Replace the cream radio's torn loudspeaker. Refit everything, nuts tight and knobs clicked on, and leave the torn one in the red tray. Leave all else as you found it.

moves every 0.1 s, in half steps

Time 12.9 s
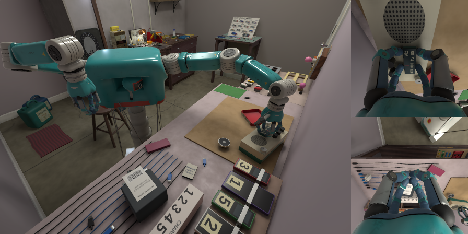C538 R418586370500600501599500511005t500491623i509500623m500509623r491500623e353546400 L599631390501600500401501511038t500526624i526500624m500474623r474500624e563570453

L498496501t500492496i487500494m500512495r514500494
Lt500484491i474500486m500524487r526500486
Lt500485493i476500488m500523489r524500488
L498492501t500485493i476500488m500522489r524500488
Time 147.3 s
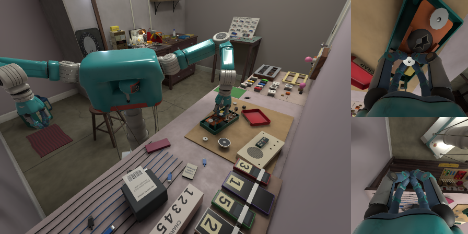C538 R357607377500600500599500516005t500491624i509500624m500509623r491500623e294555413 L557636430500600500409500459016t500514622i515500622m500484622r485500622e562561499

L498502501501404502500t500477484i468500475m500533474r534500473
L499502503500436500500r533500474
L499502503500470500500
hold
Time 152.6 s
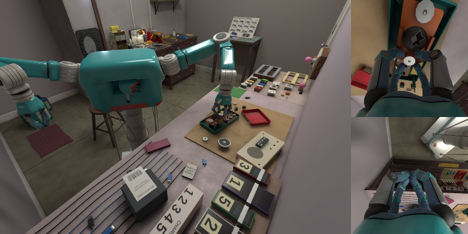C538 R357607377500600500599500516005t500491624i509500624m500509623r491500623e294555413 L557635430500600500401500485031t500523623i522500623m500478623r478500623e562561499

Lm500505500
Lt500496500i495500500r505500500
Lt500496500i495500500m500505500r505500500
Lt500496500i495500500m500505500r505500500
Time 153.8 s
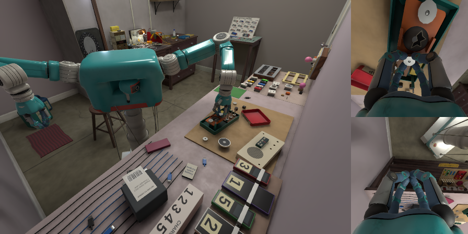C538 R357607377500600500599500516005t500491624i509500624m500509623r491500623e294555413 L557636430500600500402500478017t500515622i515500622m500484622r485500622e562561499

L498502501500434500500t500483489i474500482m500527482r528500481
L498502501500408500500t500481488i471500479m500530479r530500478
L499502503500400500500t500479486i468500476m500533476r533500475
L499502503501418502500t500478485i467500474m500534473r534500473
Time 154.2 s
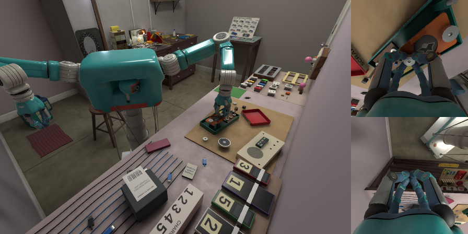C538 R357607377500600500599500516005t500491624i509500624m500509623r491500623e294555413 L558636430500600500435500424016t500514621i515500622m500484622r485500622e562561499

L499502503501454502500
L498502501500482500500m500534474
hold
hold
L499500503t500483489i473500482m500527482r527500482
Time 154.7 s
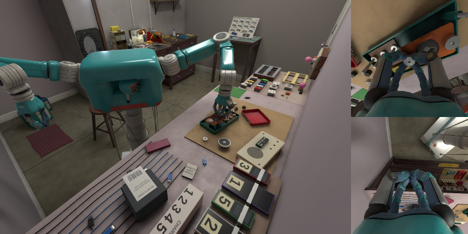C538 R357607377500600500599500516005t500491624i509500624m500509623r491500623e294555413 L558636430500600500446500416016t500514621i515500622m500484622r485500622e562561499

L499498503500502500500t500494497i490500495m500510495r510500495
L498498501500506500500t500501500i501500500m500499500r499500500
L498496501500516500500t500502500i502500500m500498500r498500500
L499490503500546500500t500503500i502500500m500498500r497500500
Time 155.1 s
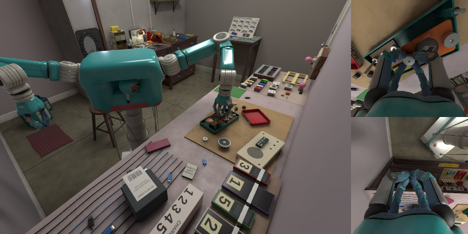C538 R357607377500600500599500516005t500491624i509500624m500509623r491500623e294555413 L557635430500600500437500422021t500517622i518500623m500482623r483500623e561561499

L499486503500578500500t500503500i503500500m500497500r497500500
L500482500500592500500t500503500
L500480500500590500500t500501500
L501486502500556500500t500502500i502500500m500498500r497500500
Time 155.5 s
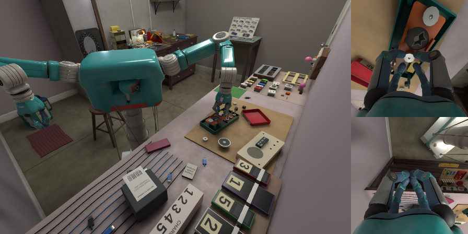C538 R357607377500600500599500516005t500491624i509500624m500509623r491500623e294555413 L557632430500600500403500474027t500520622i520500623m500479623r480500623e561560500

L501494502500520500500t500502501i503500500m500498500
Lt500503501r497500500
hold
L501498502500496500500t500497501i497500501m500503501r503500501
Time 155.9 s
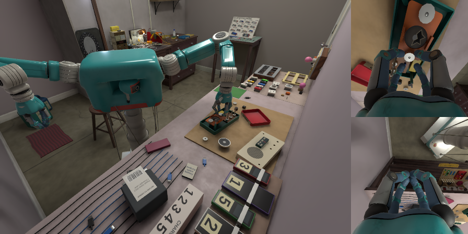C538 R357607377500600500599500516005t500491624i509500624m500509623r491500623e294555413 L557632430500600500403500477031t500522623i523500623m500478623r477500623e561560500

L499498503500476500500t500489500i489500500m500511500r511500500
L498498501500452500500t500488500i489500500m500512500r511500500
L500498500500440500500t500495499i494500498m500506498r506500498
L500498500500440500500t500487493i480500489m500520489r520500489
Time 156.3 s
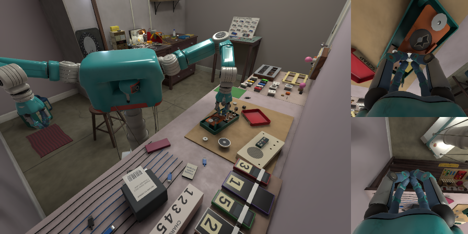C538 R357607377500600500599500516005t500491624i509500624m500509623r491500623e294555413 L558632430500600500416500445010t500512623i512500622m500488622r487500622e561560500

L501498502500440500500t500498499i496500499m500504499r504500499
L499498503500440500500t500488493i484500490m500517490r516500490
L498498501500440500500t500494497i492500496m500508496r507500496
L500498500498440501500t500502502i502500503m500498503r497500503e501506502
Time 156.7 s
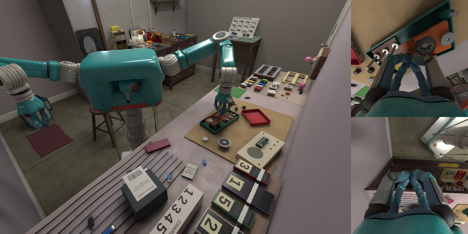C538 R357607377500600500599500516005t500491624i509500624m500509623r491500623e294555413 L557632430500600500448500414000t500507621i507500620m500493620r493500620e561560500

L500498500500440500500t500503501i503500502m500498501r497500502
L500496500500440500500t500501500i499500500m500501499r500500501
L499498503500440500500t500497499i495500498m500505497r504500498
L499500503500444500500t500486493i481500488m500520488r519500488
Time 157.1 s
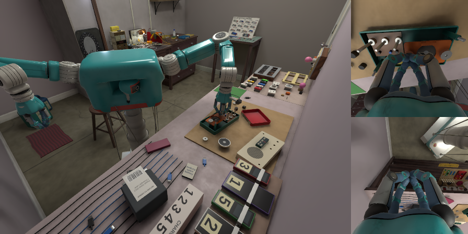C538 R357607377500600500599500516005t500491624i509500624m500509623r491500623e294555413 L557632430500600500491500400002t500508622i507500621m500493621r492500621e561560500

L501512502500464500500t500478485i470500475m500530475r530500475
L500522500500480500500t500484489i477500482m500524482r523500483
L500516500500454500500t500503502i502500502m500498502r497500502
L501514502501418502500t500499500i495500498m500505498r505500498
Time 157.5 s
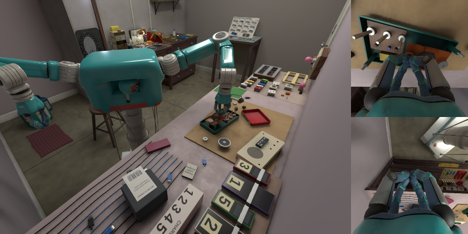C538 R356607378500600500599500516005t500491624i509500624m500509623r491500623e294555413 L557633430501600499523499403000t500506621i507500621m500494621r493500621e561560499

L501514502501398502500t500493496i487500492m500513492r513500492
L501516502501394502500t500489493i482500488m500518488r518500488
L499516503502394504500m500517488
L499514503504394503500i483500489m500517489r517500489
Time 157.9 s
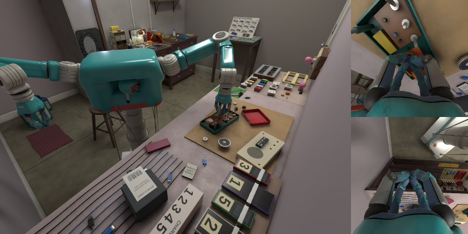C538 R357607378500600500599500516005t500491624i509500624m500509623r491500623e294555413 L558633430500600499585499447000t500506621i506500621m500494621r494500621e561560499

L499514503504394503500
L497514504501394502500i482500488m500518488r518500488
L497514504501394502500t500489493
L497514504502394504500
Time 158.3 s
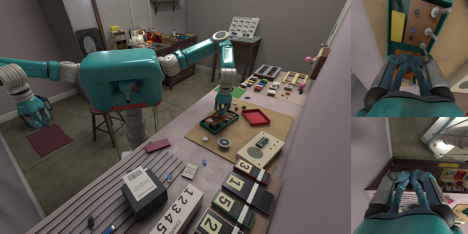C538 R357607378500600500599500516005t500491624i509500624m500509623r491500623e294555413 L558633430501600499597499522000t500506620i506500621m500494621r494500621e561560499

L497514504502394504500e504508498
L497514504502392504500i481500487m500518487
L496514502502394504500t500488493m500519487r519500487
L496512502502402504500
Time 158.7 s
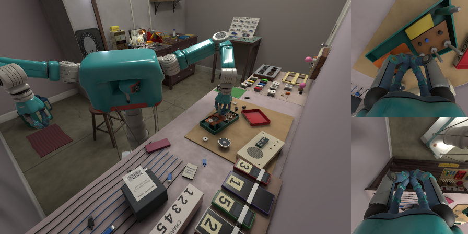C538 R357607378500600500599500516005t500491624i509500624m500509623r491500623e294555413 L558633430501600500553500585000t500506620i506500621m500494621r494500621e561560499

L496500502501438502500t500488492i480500486m500519486
L496488500501484502500
L497486499500546500500t500488492i481500487m500519487
L498490501500594500500m500518487r518500487
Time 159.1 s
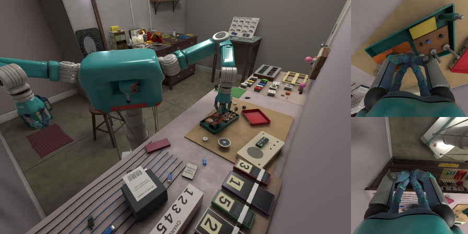C538 R357607377500600500599500516005t500491624i509500624m500509623r491500623e294555413 L557632430500600500558500581000t500506621i506500621m500494621r494500621e561560500

L499496503500616500500t500488493
L501498502500620500500i482500488m500518488r518500488
L501498502497622499500
L500498500497622499500t500489492m500517488r517500488
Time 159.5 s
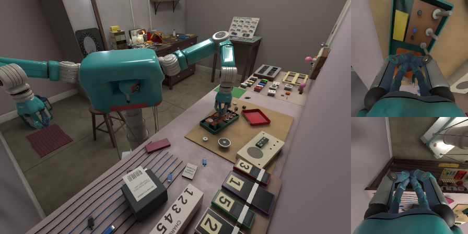C538 R357607377500600500599500516005t500491624i509500624m500509623r491500623e294555413 L557632430500600500600500506000t500506621i506500621m500494621r494500621e561560500

L500498500500622500500t500504502i504500502m500496502r496500502
L500498500500622500500e503508501
L498496501499622498500i503500502r497500502
L499496503499622498500
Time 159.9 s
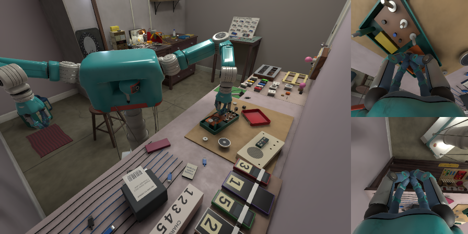C538 R357607377500600500599500516005t500491624i509500624m500509623r491500623e294555413 L557632430500600500566500425005t500510623i510500623m500491622r490500623e561561500

L499498503500620500500m500500501r500500501
L500498500500620500500i499500500r501500500
L500498500499622498500
L501498502499622498500
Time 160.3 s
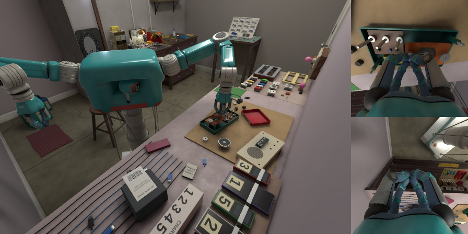C538 R357607377500600500599500516005t500491624i509500624m500509623r491500623e294555413 L557632430500600500483500402005t500510623i509500623m500491623r490500623e561560500

L501498502500620500500
L501498502500620500500
L498498501500622500500
L498498501500622500500
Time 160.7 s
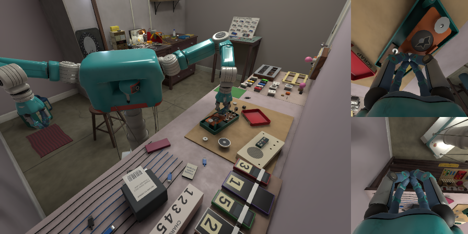C538 R357607377500600500599500516005t500491624i509500624m500509623r491500623e294555413 L557632430500600500412500452005t500510623i509500623m500491623r491500623e561560500

L500498500500622500500
L501498502498622501500
L501498502498620501500e502506504
L499498503499620498500
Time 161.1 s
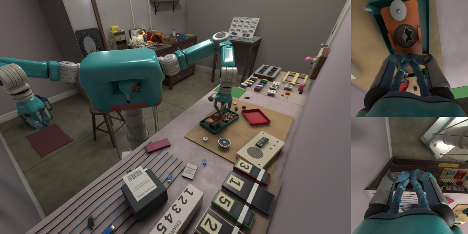C538 R357607377500600500599500516005t500491624i509500624m500509623r491500623e294555413 L558632430500600500408500538005t500510623i509500623m500491623r491500623e561560500

L499496498499622498500
L500498500500622500500
L501498502500622500500
L499498503499614498500
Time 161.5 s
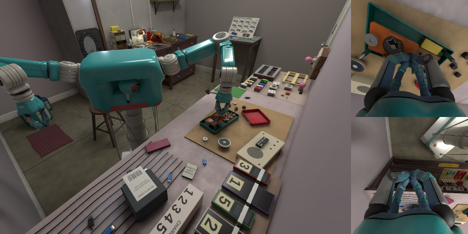C538 R357607377500600500599500516005t500491624i509500624m500509623r491500623e294555413 L558632430500600500473500596005t500510623i509500623m500491623r491500623e561560500

L498498501500572500500
L500498500500526500500
hold
hold
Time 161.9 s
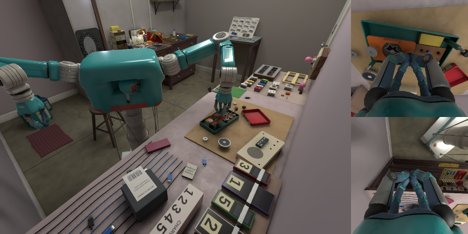C538 R357607377500600500599500516005t500491624i509500624m500509623r491500623e294555413 L557632430500600500494500600005t500510623i509500623m500491623r491500623e561560500

L499508503
L499518503500492500500
L500514500500450500500
L500512500501404502500t500499500
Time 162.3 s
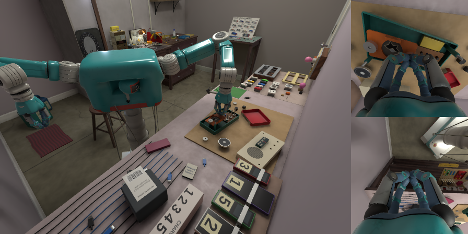C538 R356607378500600500599500516005t500491624i509500624m500509623r491500623e294555413 L557633430500600499469501595005t500510623i509500623m500491623r491500623e561560500

L501512502501382502500
L501512502501378502500
L498512501501378502500
L498512501501378502500e503508496
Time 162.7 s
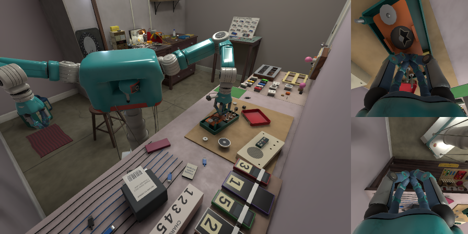C538 R357607378500600500599500516005t500491624i509500624m500509623r491500623e294555413 L557633430501600500407501536005t500509623i509500623m500491623r491500623e561560500

L498512501501376502500
L498512501501376502500r500500501
L499512503501378502500t500500501i501500501
L499512503501378502500
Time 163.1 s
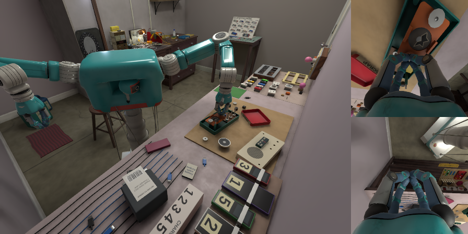C538 R357607378500600500599500516005t500491624i509500624m500509623r491500623e294555413 L557633430501600500414500450004t500509623i509500623m500491623r491500623e561560500

L499512503501378502500
L501512502501378502500
L501514502501384502500
L501514502501428502500
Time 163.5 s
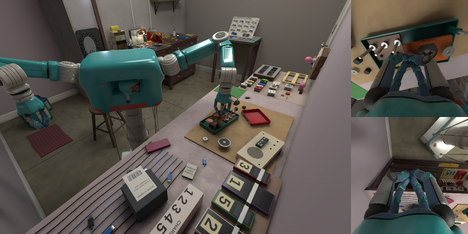C538 R356607378500600500599500516005t500491624i509500624m500509623r491500623e294555413 L557633430500600499479499402004t500509623i509500623m500491623r491500623e561560500

L501514502501474502500
hold
Lt500501500r499500500
L502500499500500500500
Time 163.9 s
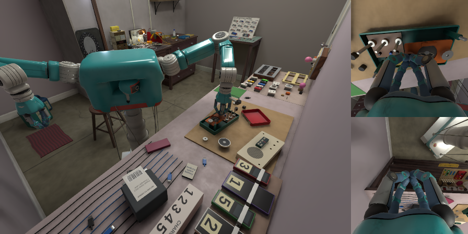C538 R357607378500600500599500516005t500491624i509500624m500509623r491500623e294555413 L557633430500600499483499401004t500509623i509500623m500491623r491500623e561560500

hold
hold
Li502500500
hold
L499502503500496500500
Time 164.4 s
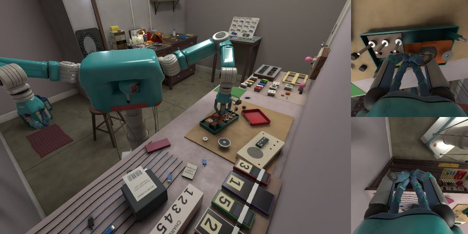C538 R357607377500600500599500516005t500491624i509500624m500509623r491500623e294555413 L558633430500600499483499401005t500510623i510500623m500491623r490500623e561560500

L499504503501482502500i500500501
L499508503501472502500t500499500i499500500
L499512503503468501500m500499500
L497514504503454501500
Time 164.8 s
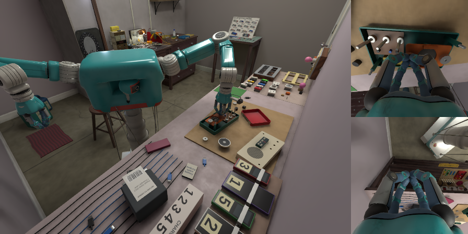C538 R357607378500600500599500516005t500491624i509500624m500509623r491500623e294555413 L558633430500600499500499400004t500509623i510500623m500491623r491500623e561560499

L497514504501420502500
L500514504501390502500
L500514504504380503500
L499514503504378503500m500499501
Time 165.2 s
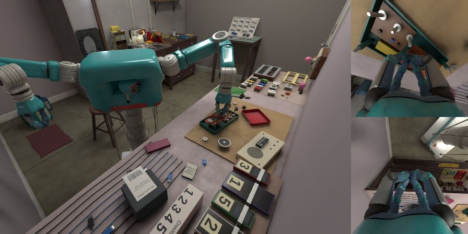C538 R356607378500600500599500516005t500491624i509500624m500509623r491500623e294555413 L557633430501600499565499424004t500509623i510500623m500491623r491500623e561560500

L499514503502376504500t500501500
L499514503502376504500
L501514502502378504500i499500501
L500514500503378501500
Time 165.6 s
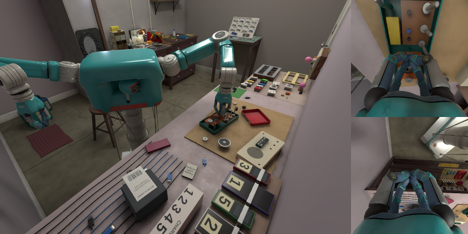C538 R356607378500600500599500516005t500491624i509500624m500509623r491500623e294555413 L557633430500600500600500504004t500509623i510500623m500491623r491500623e561559500

L500514500503376501500i499500501
L502514499501376502500
L503514501501378502500
L503510501500396500500r500500501e503508501
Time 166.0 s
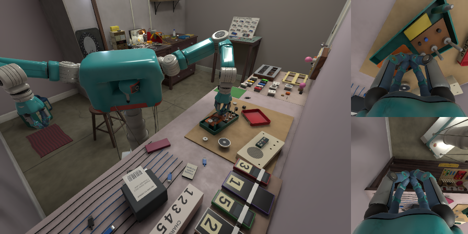C538 R356607378500600500599500516005t500491624i509500624m500509623r491500623e294555413 L557633430500600500559500581004t500509623i509500623m500491623r491500623e561559499

L504500500500440500500m500499501
L504494500500498500500
L503494501500562500500
L498494501500604500500m500501499
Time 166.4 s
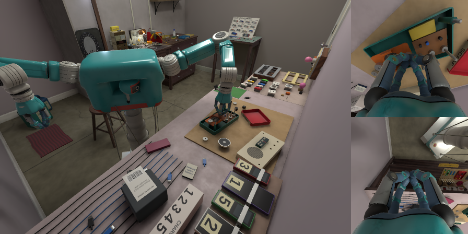C538 R357607377500600500599500516005t500491624i509500624m500509623r491500623e294555413 L557632430499600500555500584006t500510623i509500624m500490624r491500624e561560500

L500496500499618498500i500500499r500500499
L500498500497620499500
L498498501500622500500
L499496503499622498500
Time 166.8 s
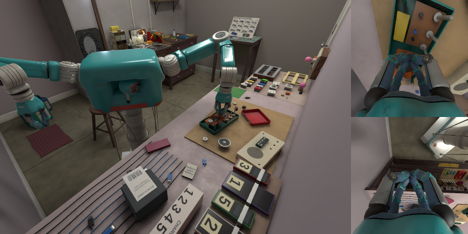C538 R357607377500600500599500516005t500491624i509500624m500509623r491500623e294555413 L557632430500600500599500510005t500510623i509500623m500491623r491500623e561559500

L500498500497622499500
L501498502500620500500
L501498502500620500500
L500498500499622498500
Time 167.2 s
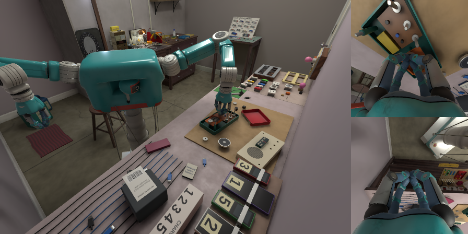C538 R357607377500600500599500516005t500491624i509500624m500509623r491500623e294555413 L557632430500600500570501429005t500510623i509500623m500491623r491500623e561559500

L500498500497622499500
L498498501498622501500e501506502
L501498502500620500500
L500496500499620498500
